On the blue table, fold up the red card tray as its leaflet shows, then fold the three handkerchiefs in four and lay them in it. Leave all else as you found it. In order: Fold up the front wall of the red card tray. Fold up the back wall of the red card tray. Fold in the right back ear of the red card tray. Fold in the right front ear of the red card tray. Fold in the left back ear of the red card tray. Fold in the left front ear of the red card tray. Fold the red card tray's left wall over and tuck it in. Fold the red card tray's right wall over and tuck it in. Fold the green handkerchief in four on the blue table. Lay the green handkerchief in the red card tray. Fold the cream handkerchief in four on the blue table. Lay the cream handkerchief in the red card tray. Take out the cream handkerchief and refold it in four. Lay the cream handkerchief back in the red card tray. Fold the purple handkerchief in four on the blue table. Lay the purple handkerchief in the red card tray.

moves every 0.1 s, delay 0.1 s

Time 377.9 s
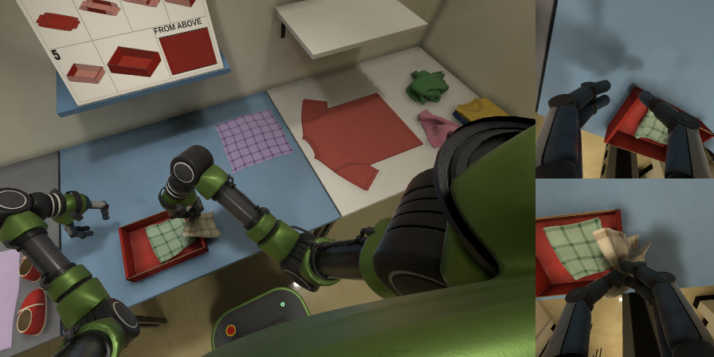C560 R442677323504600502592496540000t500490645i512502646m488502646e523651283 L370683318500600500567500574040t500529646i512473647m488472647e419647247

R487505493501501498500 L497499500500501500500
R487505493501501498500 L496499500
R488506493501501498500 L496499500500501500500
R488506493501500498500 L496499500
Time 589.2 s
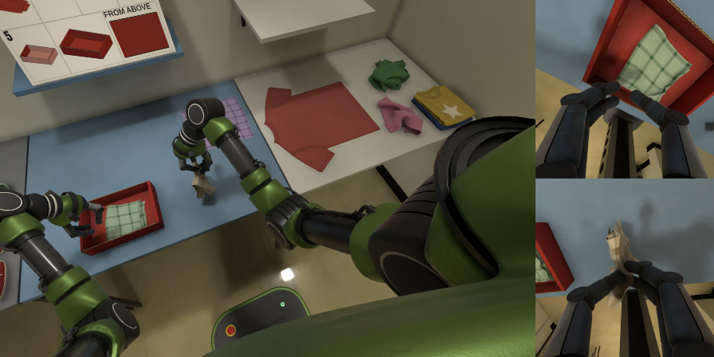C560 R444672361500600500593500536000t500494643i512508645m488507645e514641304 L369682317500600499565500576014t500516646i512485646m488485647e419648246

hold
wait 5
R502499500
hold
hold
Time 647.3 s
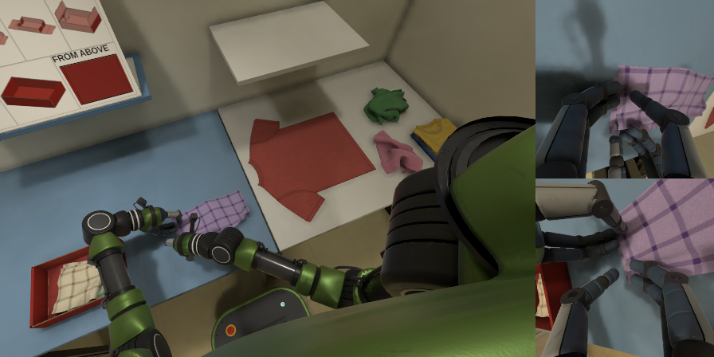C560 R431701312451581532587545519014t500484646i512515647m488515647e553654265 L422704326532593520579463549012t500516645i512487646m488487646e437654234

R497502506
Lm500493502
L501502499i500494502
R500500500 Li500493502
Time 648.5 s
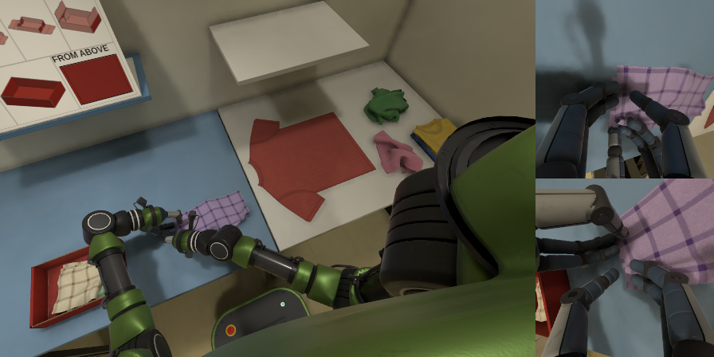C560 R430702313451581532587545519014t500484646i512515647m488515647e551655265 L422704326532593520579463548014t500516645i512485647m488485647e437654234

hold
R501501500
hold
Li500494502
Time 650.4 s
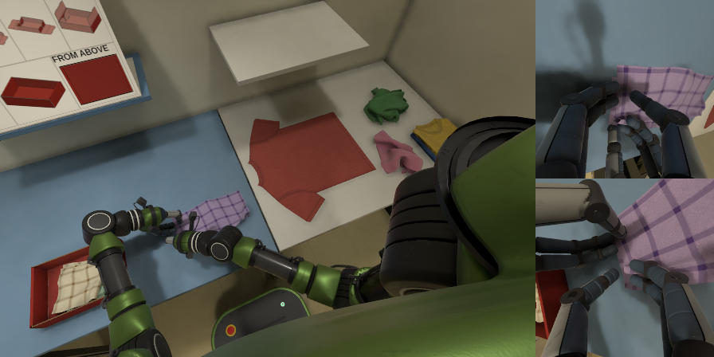C560 R430703313451581532587545519013t500484646i512515647m488513646e551655265 L422704326532593520579463548014t500516645i512485647m488485647e437654234

R503500493
R503500493m500503501
R504500492
R504500492m500503501
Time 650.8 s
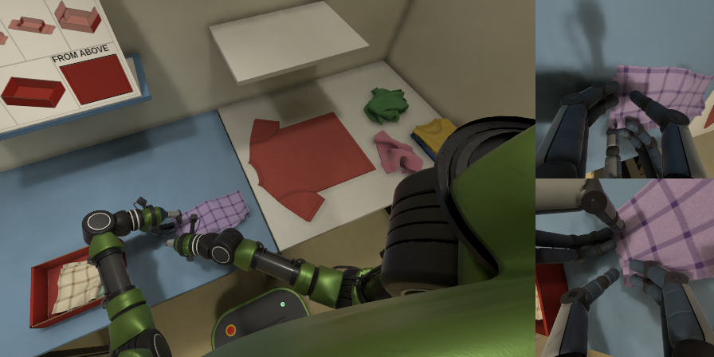C560 R431703311451581532587545519014t500484646i512515647m488514646e553654265 L422704326532593520579462548014t500516645i512485647m488485647e437654234

R504501492m500504501
R503501493
R502500494
R502500495
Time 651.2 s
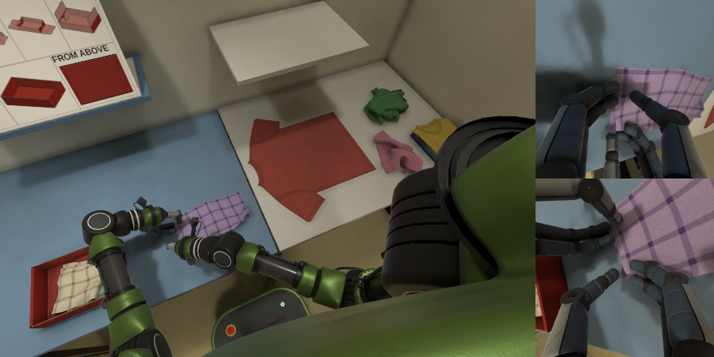C560 R432703309451581532587545519014t500484646i512515647m488514646e555654265 L422704326532593520579463548014t500516645i512485647m488485647e437654234

hold
Rm500504502
hold
L500501499
hold
Rm500504501 L500502499m500494502
Rm500505501 Li500494501
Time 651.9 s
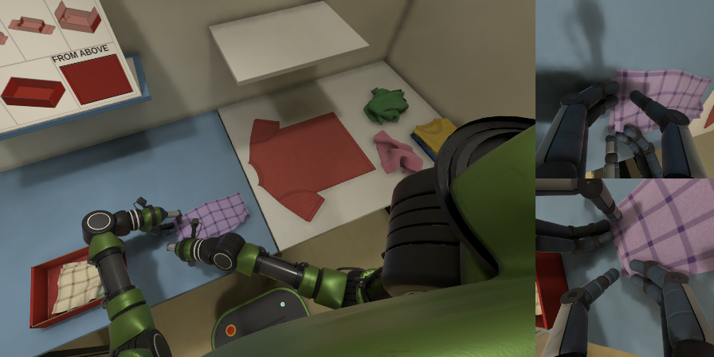C560 R432703308451581532587545519014t500484646i512515647m488515646e555654264 L422704326532593520579463549014t500516645i512484646m488484647e437654234

Lm500495502
R501501498
R501501497
R502500496m500505502 L501501499
R503500495 Li500495502
R503500494 L501502499m500495502
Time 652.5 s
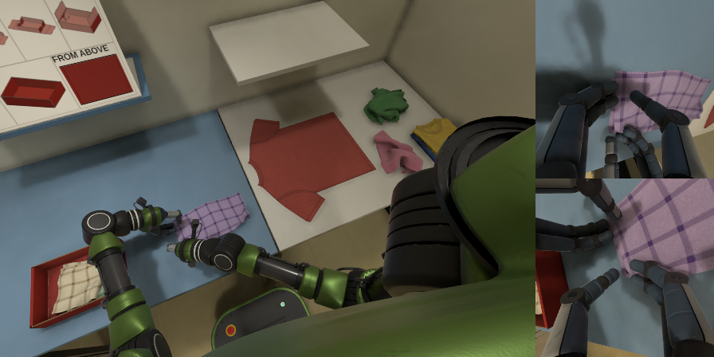C560 R432703307451581532587545519014t500484646i512515647m488515647e555654264 L422704326532593519579463549015t500516645i512483646m488484647e437654234

R504500492 L500502499i500497502
R504500492 Lm500496502
R503500493
R503500494m500503501 Li500497501
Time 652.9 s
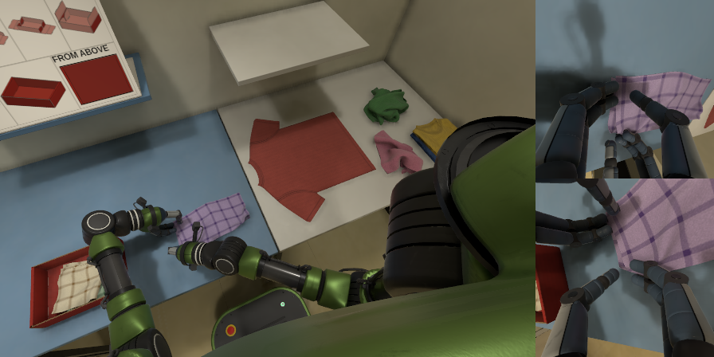C560 R434703305451581532587545519015t500484646i512515647m488516647e557654264 L422704326532593520579463549014t500516645i512484647m488485647e437654234

R502500495
R502500496
R501500497 Li500497501m500496501
hold
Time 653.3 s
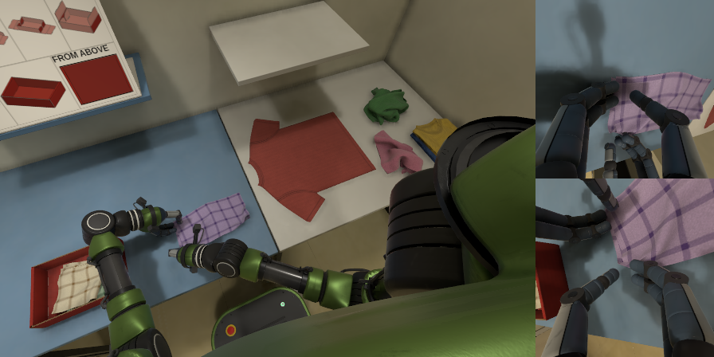C560 R434703304451581532587545519015t500484646i512515647m488516647e558654264 L422704326532593520579463549014t500516645i512484647m488485647e437654234

Rm500502501
Rm500502500
Li500498501
hold
R501498499 L501500499
R501495499m500501501 L500495499
R502491499 L497490498499499501500
R503487500499499499500m500498500 L493483498499498502500i500499500m500498500
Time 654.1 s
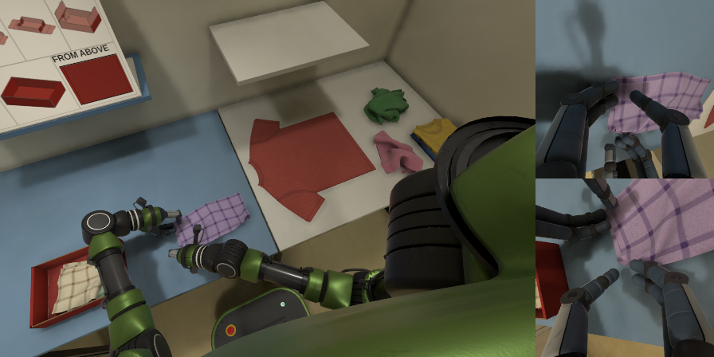C560 R434702303451581532587545519015t500484646i512515647m488517647e559654264 L422703326532593519579463549016t500516645i512483647m488483648e437654234

R506486503498499496500m500498499 L487478497498497503500i500501499m500502499
R509486510496498492500m500498499 L481475497496496505500i500502499m500503499
R510490512495498491500 L480478498496495506500m500503499
R507494509 L486486499
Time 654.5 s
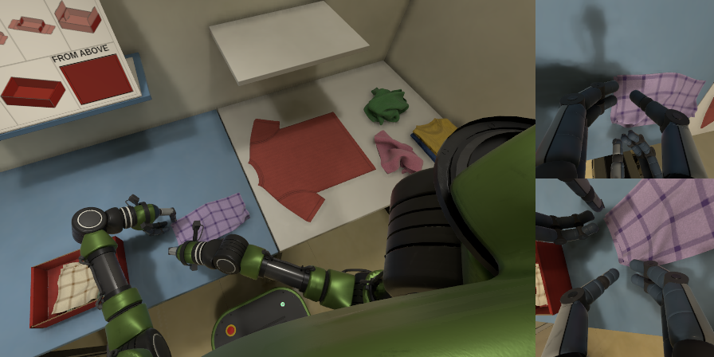C560 R437698305456585529589540519014t500484646i512515647m488515647e558654263 L416696325527595517579468553015t500516645i512484647m488483647e436654235

R504497504499499497500
hold
hold
hold
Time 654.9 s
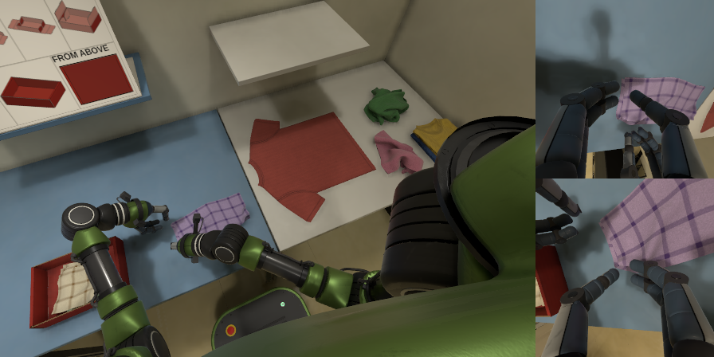C560 R438697307459587526591537519014t500484646i512515647m488515647e557654263 L414694325524596517578471555014t500516645i512484647m488485647e436654235

R505497507497499496500t500493500i500507500m500507500 L491491498497498503500
R510494514495497491500t500484500i500516500m500516500 L481484498495495506500
R513491519493496488500t500480500i500520500m500520500 L472481497495494507500
R515492520493495487500 L468484496495494507500
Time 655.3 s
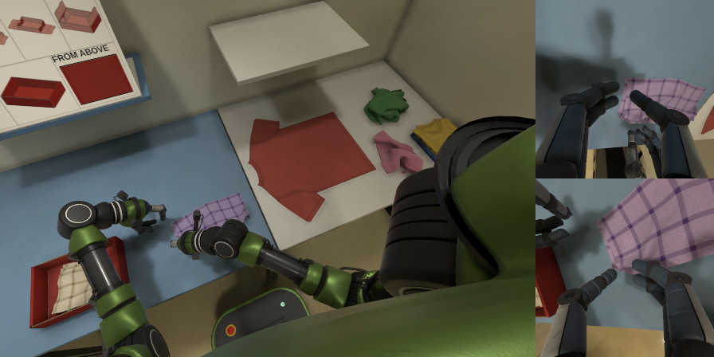C560 R440696310464590522593532520033t500474646i512524647m488524647e554654264 L410691324520597514577476559014t500516645i512485647m488485647e434653237

R514494521494494487500 L466488494495495506500
R513496522494493487500 L464490493496495505500
R512498524495492488500 L464492493496496505500
R511500525495491488500 L464493493496496505500
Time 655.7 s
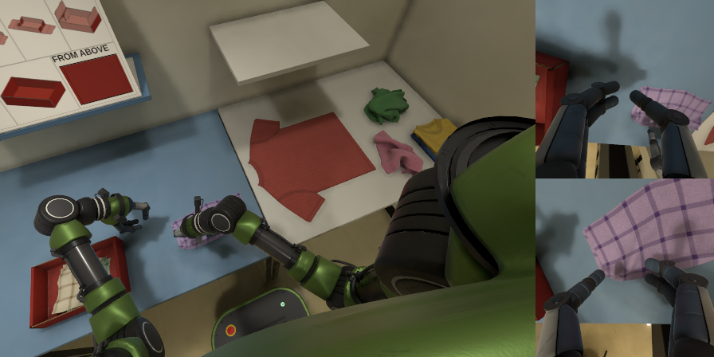C560 R445694316475596514595521524056t500463646i512536647m488536647e548655266 L399687323513599510575483564014t500516645i512485647m488485647e431652239

R510501525495490488500 L464493493496496505500
R510501525495489489500 L464493493496495505500
R510501525495490489500 L463493493496495505500
R510502524496490489500 L465493493496496504500
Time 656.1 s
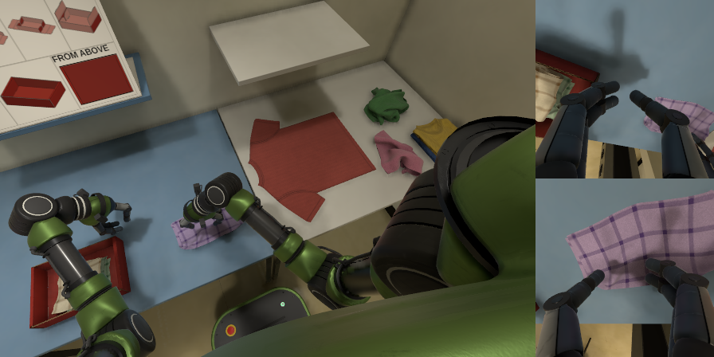C560 R449695326489599505593509536056t500463646i512536647m488536647e536654276 L384684320506600506572492569014t500516645i512485647m488485647e425650243

R508504520497492491500 L467493493496496504500
R506507515497494494500 L471494494496496504500
R504508509498497496500 L478495495
R502508504 L485496497498498503500
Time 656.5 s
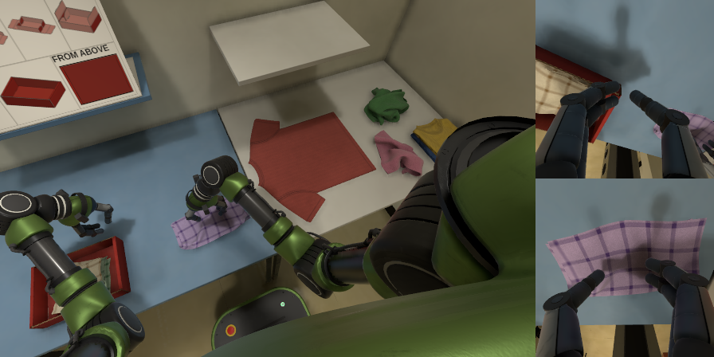C560 R452697332499600500590501544056t500463646i512536647m488536647e531652282 L373683317502600501568498573014t500516645i512485647m488485647e420648246

R501505501 L492497498
R501503500
hold
hold
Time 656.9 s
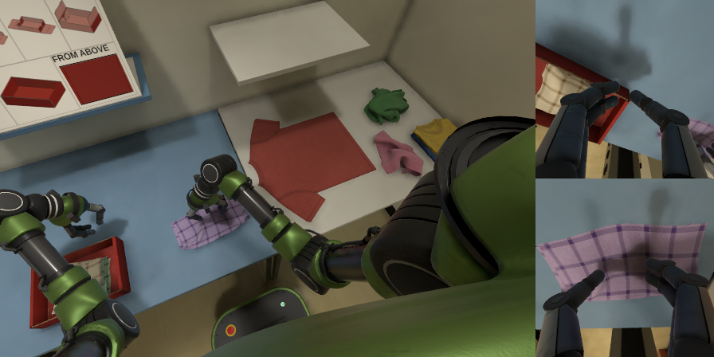C560 R452699333500600499590500544056t500463646i512536647m488536647e530652282 L369682317500600500568500574014t500516645i512485647m488485647e419648247

hold
R501501499
R501503498
R502507496500499500500
R502509495
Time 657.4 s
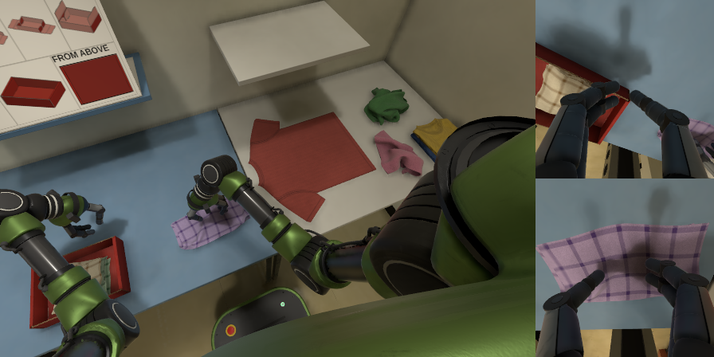C560 R452699333500600500590500544056t500463646i512536647m488536647e530652282 L369682317500600500568500574014t500516645i512485647m488485647e419648247

R502511494500498500500
R502511495
R501509497
R501506498
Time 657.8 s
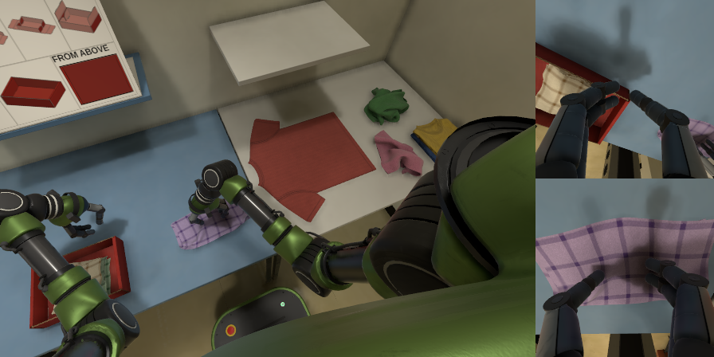C560 R452703331500600499589500546056t500463646i512536647m488536647e531653281 L369682317500600500568500574014t500516645i512485647m488485647e419648247

R501503499
hold
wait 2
R501500500
R501502500
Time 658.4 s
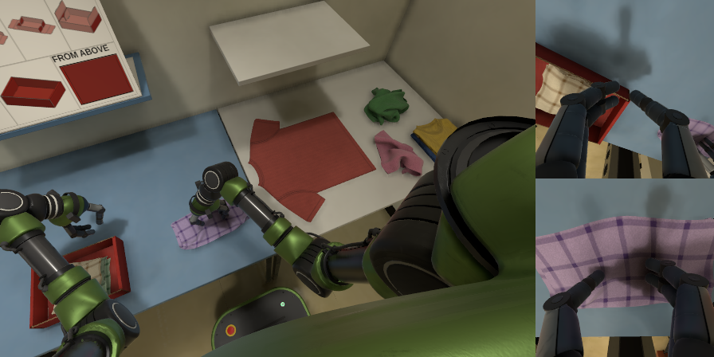C560 R452705331500600500589500546056t500463646i512536647m488536647e531653281 L369682317500600500568500574014t500516645i512485647m488485647e419648247

R500503499
R500504499
R501504499
Ri500499500
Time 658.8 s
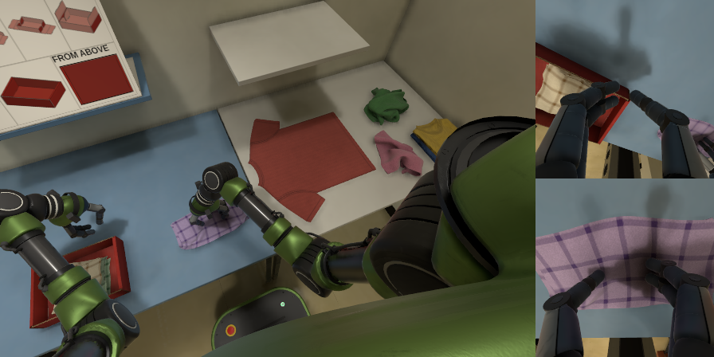C560 R452705332500600500589500546056t500463646i512537647m488537646e531653281 L369682317500600500568500574014t500516645i512485647m488485647e418648247

R501503500m500499500
hold
hold
R501502499
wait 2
Rt500504500i500496500m500496500
Rt500512500i500488500m500488500
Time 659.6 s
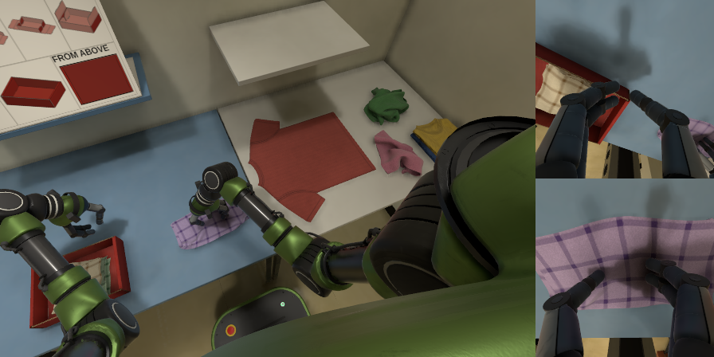C560 R452705332500600500589500546056t500463646i512536646m488536646e531653281 L369682317500600500568500574014t500516645i512485647m488485647e418648247

Rt500512500
R502503499t500512500i500488500m500488500
Rt500504499i500497500m500497500
R502503499500500500500t500510497i500493498m500493498
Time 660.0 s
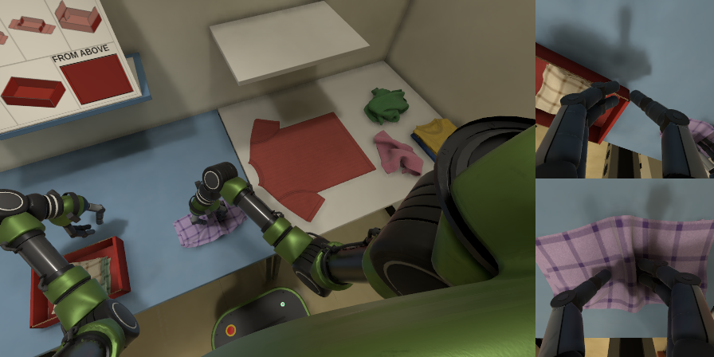C560 R452705332500600500589500546035t500474646i512526646m488526646e531653281 L369682317500600500568500574014t500516645i512485647m488485647e419648247

R502502499t500516495i500488497m500488497
Rt500516495m500488497
R501501499i500491498m500491498
R501501499t500503500i500496500m500496500
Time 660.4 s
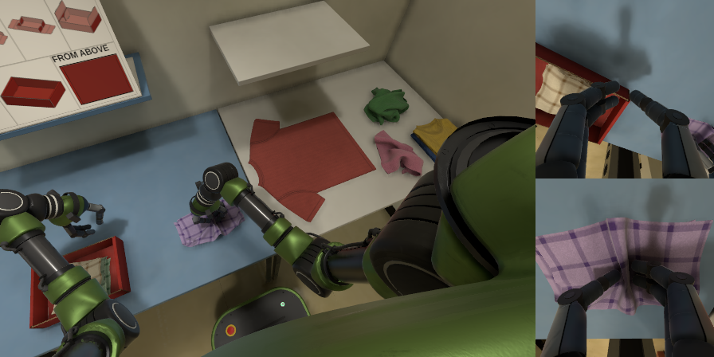C560 R452706331500600500589500546007t500490641i512514644m488514644e531653281 L369682317500600500568500574014t500516645i512485647m488485647e419648247

R501502499t500498502i500499501m500499501
Rt500496503i500502502m500502502
Rt500496503
R501503499t500496502i500503502m500503502
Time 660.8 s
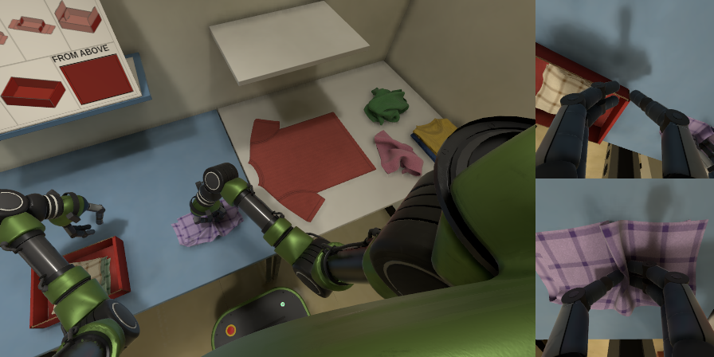C560 R452706331500600500589500546006t500489643i512512644m488512644e531653281 L369682317500600500568500574014t500516645i512485647m488485647e419648247

hold
Rt500496502i500503502
Rm500503502
Rt500496502i500504502
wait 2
Rt500495502i500505502m500505502
R502504500t500486502i500513502m500513502
Rt500477502i500522502m500522502
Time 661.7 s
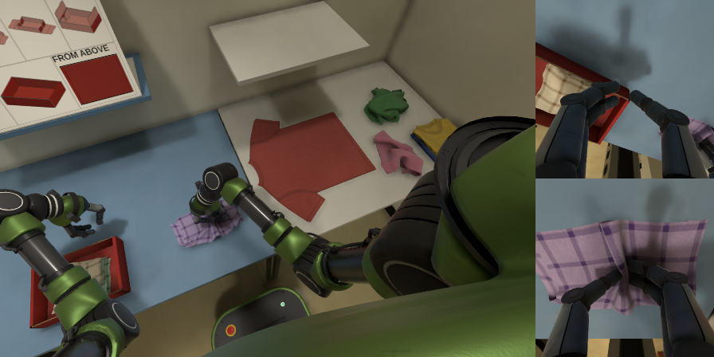C560 R452706332500600500589500546009t500487644i512513645m488513645e531653281 L369682317500600500568500574014t500516645i512485647m488485647e418648247

Rt500475501i500524501m500524501
Rt500478501i500522501m500522501
Rt500483500i500518500m500519500
Rt500488500i500515500m500516500
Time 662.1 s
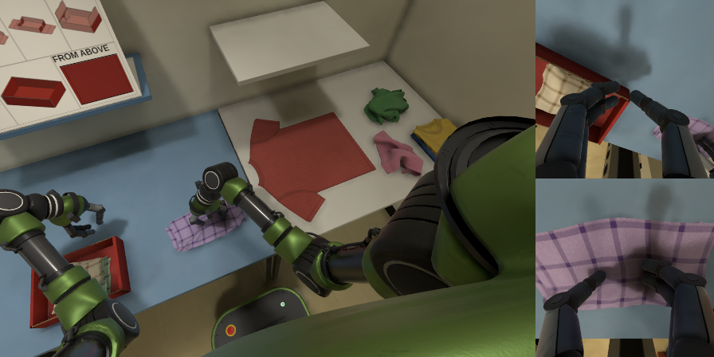C560 R452705332500600500589500546052t500463645i512533646m488533646e531653281 L369682317500600500568500574014t500516645i512485647m488485647e419648247

Rt500490500i500513501m500513501
R503504499i500511501m500511501
R503503499t500497500i500505501m500505501
R503502499t500508500i500495501m500495501
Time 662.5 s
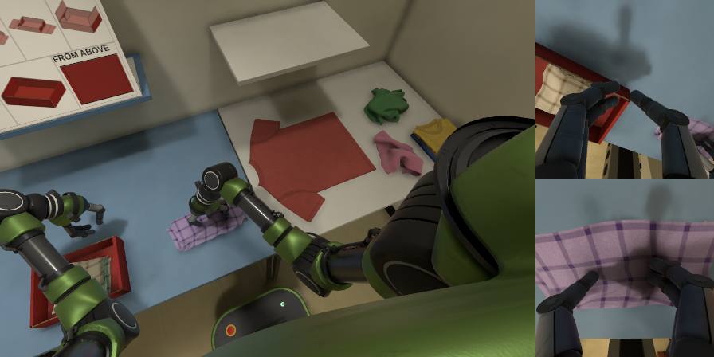C560 R452705332500600500589500546071t500454645i512542646m488541646e531653281 L369682317500600500568500574014t500516645i512485647m488485647e419648247

R503501499t500516499i500488500m500488500
Rt500521498i500484499m500484499
Ri500486498
R502501500i500490499m500490499
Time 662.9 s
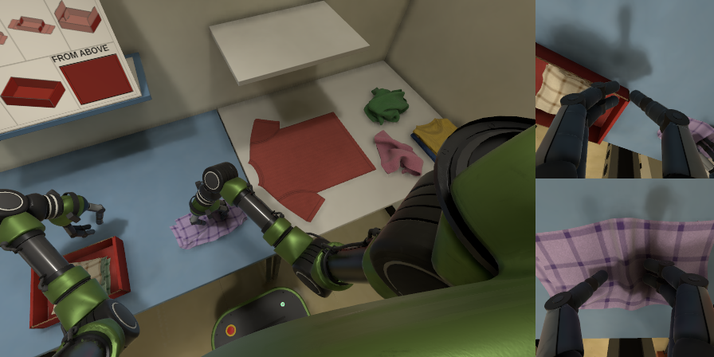C560 R452705331500600500589500546038t500474644i512529645m488528645e531653281 L369682317500600500568500574014t500516645i512485647m488485647e418648247

Ri500494500m500494500
Rt500500501
R501501499i500498501m500499501
Rt500499501
R501501499t500499501i500500501
hold
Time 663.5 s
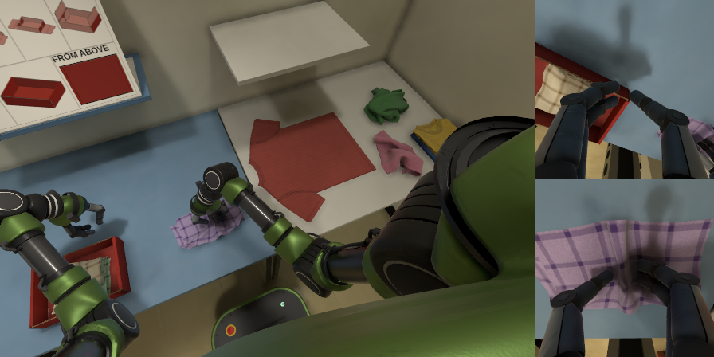C560 R452705332500600500589500546031t500476644i512524646m488523646e531653281 L369682317500600500568500574014t500516645i512485647m488485647e419648247

Rt500498501
R502501500
hold
hold
Rm500501501
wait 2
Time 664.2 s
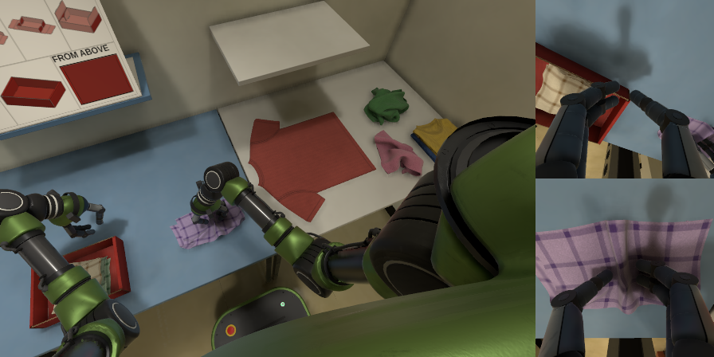C560 R453705332500600500589500546031t500475645i512523646m488522646e531653281 L369682317500600500568500574014t500516645i512485647m488485647e419648247

Rt500498501i500502501m500502501
R501501499500500501500t500494501i500507501m500507501
R501501499499500503500t500489501i500512501m500513501
R502500500498500504500t500488500i500513500m500514500
R503500500497500505500t500491500i500512500m500513500
R504500500497500506500t500496500i500509500m500511500
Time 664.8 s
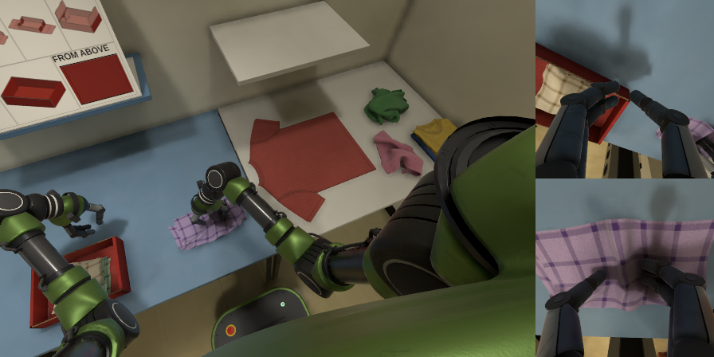C560 R453705332497600498589504546051t500464646i512533646m488532646e532653281 L369682317500600500568500574014t500516645i512485647m488485647e419648247

R503500500497500507500i500507500m500508500
R503500500497500507500
R504500500496501507500i500504501m500505501
R504501501496501507500
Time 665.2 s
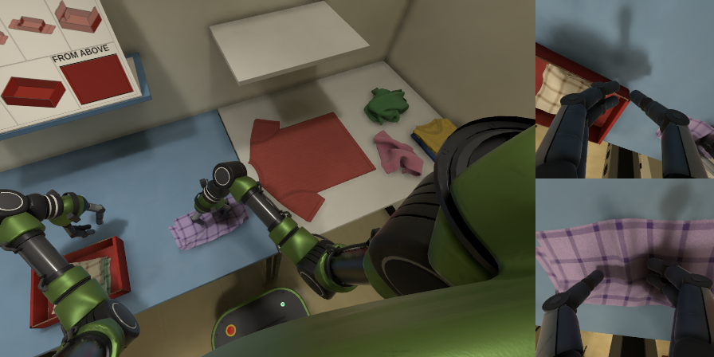C560 R453704332489599495588512546059t500462646i512538646m488538646e534653280 L369682317500600500568500574014t500516645i512485647m488485647e419648247

R505501501496500508500
R506501501496500508500
R506501501496500508500i500503501m500504501
R507501501496500507500i500503501m500504501
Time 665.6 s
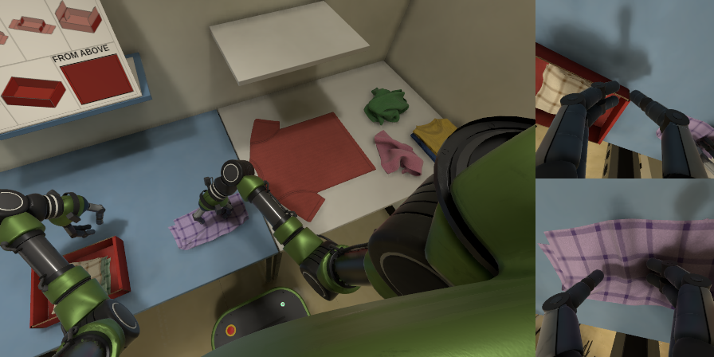C560 R454703332481598491587521545059t500462646i512538646m488538646e535654280 L369682317500600500568500574014t500516645i512485647m488485647e419648247

R508501502496500507500i500503501m500504501
R510501503497500506500
R511501504
R513502505499500502500i500504501
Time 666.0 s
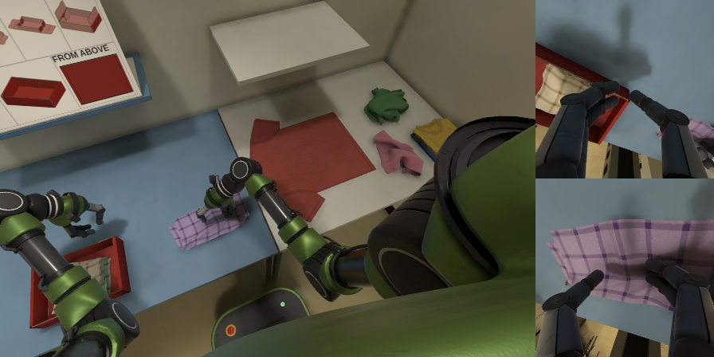C560 R456703333473595487585530544058t500462646i512537646m488537646e537654279 L369682317500600500568500574014t500516645i512485647m488485647e419648247

R512502504m500505501
R511501504
R508501502
Rm500505501
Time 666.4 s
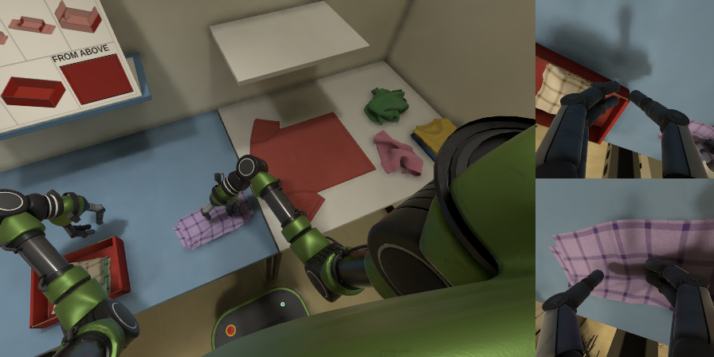C560 R459702335473595487585530544058t500462646i512537647m488537647e538654279 L369682317500600500568500574014t500516645i512485647m488485647e419648247

hold
hold
L505500500
R502501499m500504501 L509500501499499500500
R502499499 L516501503499497501500
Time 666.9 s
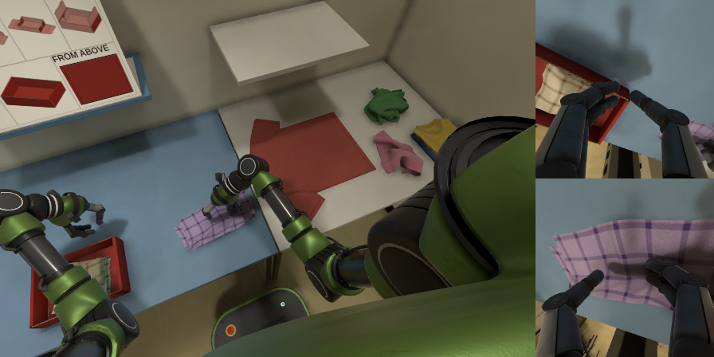C560 R459702335473595487585530544059t500462646i512537647m488537647e538654279 L370682317500600500567500574014t500516645i512485647m488485647e419648247

R502498500 L523502505498496501500
R501497500 L529502506498496502500
R501496500m500502500 L532502507498496502500
R501495499i500498500 L535503506498495502500
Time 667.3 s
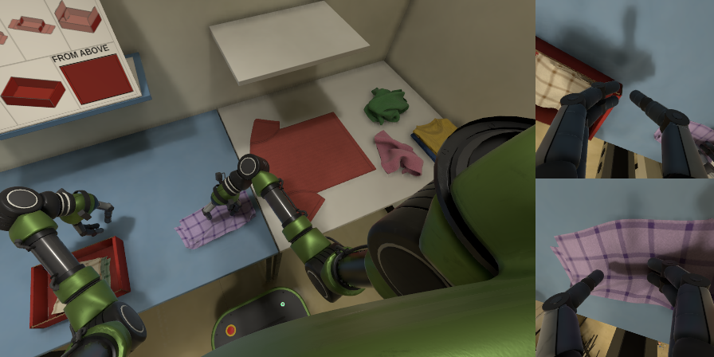C560 R460702335473595486585530544061t500462646i512540647m488540648e538654278 L376683319499600498565503576014t500516645i512485647m488485647e423649246

R501495499i500497499m500497499 L535503507498495502500
R501495499 L535504507498495502500
R501495500 L535503507498495502500
R501495500500500499500 L535504507498494502500
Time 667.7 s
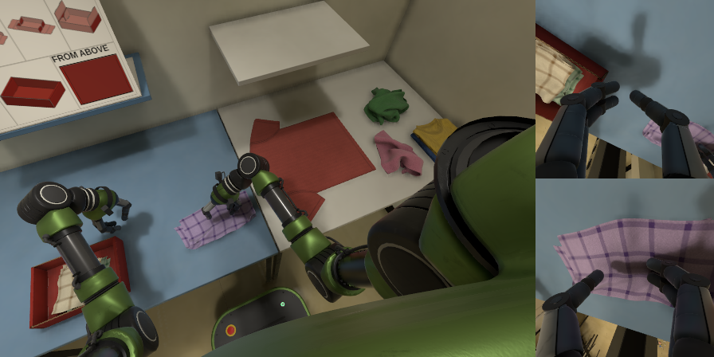C560 R460700335473595486585531544059t500462646i512537647m488538647e538654278 L388684321496600495560506580014t500516645i512485647m488485647e429651243

R501495500501500499500m500499500 L535504507498494502500
R500495499501499498500 L535507506496494502500
R500495499501499498500 L533510505495493503500
R500495499501499497500 L532513504494492503500
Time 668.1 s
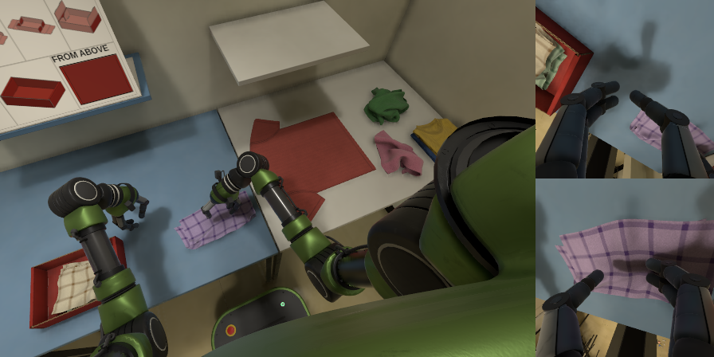C560 R460699335474596487585529544058t500462646i512537646m488537647e538654279 L401686324494599490553512584014t500516645i512485647m488485647e435652241

R501496499 L531516504494491503500
R501496499501500498500 L531517504493491503500
R501496500501500498500 L531517504493491504500
R500495500502499497500 L531517504493491504500
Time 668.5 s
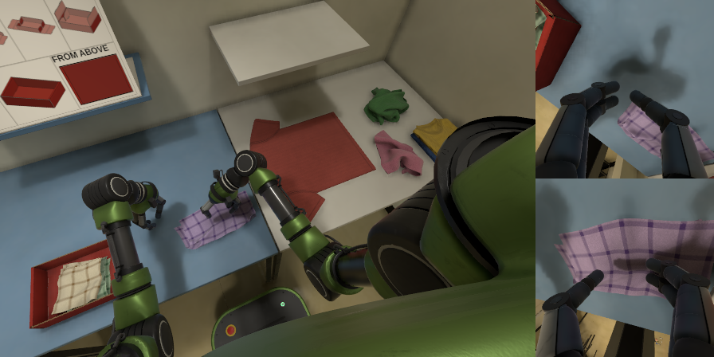C560 R460697335477596488585526545058t500462646i512537646m488537647e537654279 L411691325492598482544520587014t500516645i512485647m488485647e438653241

R500495500 L530518503493492504500
R500496499501499498500 L525519503495494502500
R501497499501500498500 L519519502
L513516502
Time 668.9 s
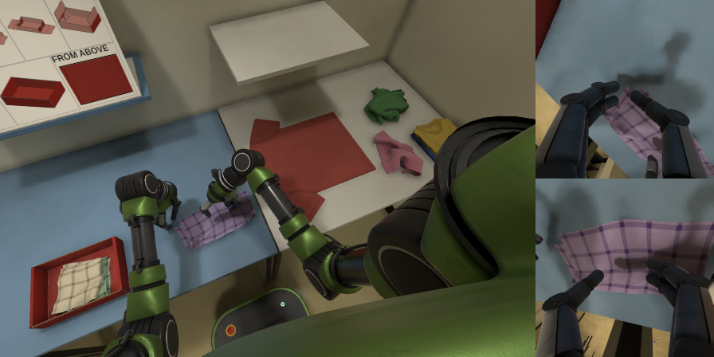C560 R460696335480597489586523546058t500462646i512537646m488537647e537654279 L422699327490596472534530589014t500516645i512485647m488485647e440652243

R501498499 L509513501
R500498499500500499500
hold
R500499499
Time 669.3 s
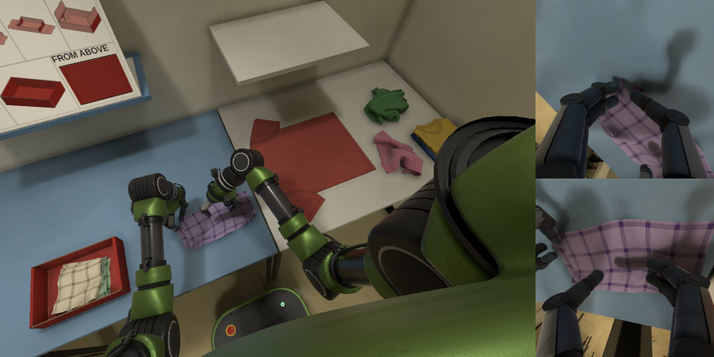C560 R460695335481598490586521546058t500462646i512537646m488537647e536654280 L425703327490595472534530589014t500516645i512485647m488485647e441652243

hold
hold
L500501499
L500504499
L501505499
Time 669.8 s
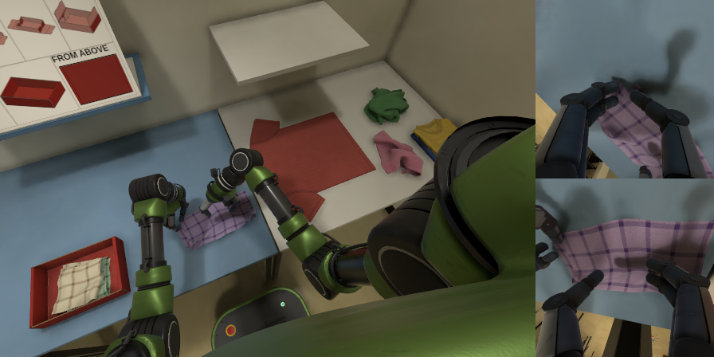C560 R460695335482598490586521546058t500462646i512537646m488537647e536654280 L425703327490596472534529589014t500516645i512485647m488485647e441652243

hold
L501502500
hold
L500501499t500501501
hold
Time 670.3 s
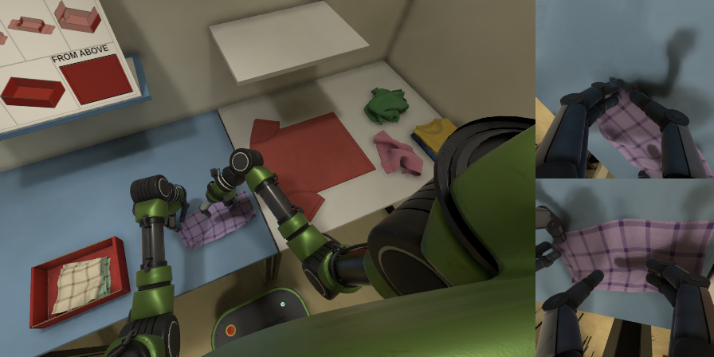C560 R460695335482598490586521546058t500462646i512537646m488537647e536654280 L425704328490596472534529589013t500515645i512485647m488485647e441653243

Lt500502501
hold
Lt500503501
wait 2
Lt500504502
L499500498
L498500498
L497501497
L495501496
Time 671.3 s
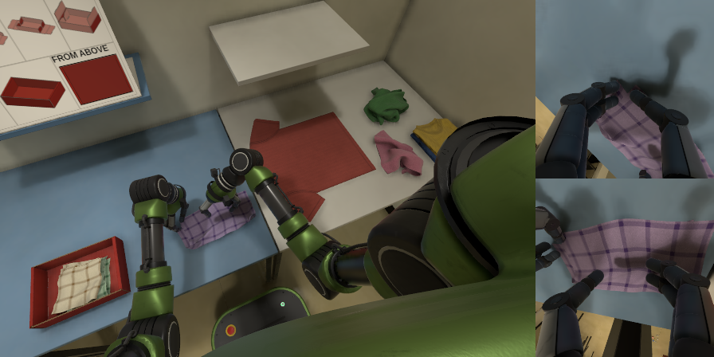C560 R460695335482598490586521546058t500462646i512537646m488537647e536654280 L424704327490596473534529589014t500516646i512485647m488485647e440653242

L494501495
L494501495t500503501
L494501495
L494501495t500503500
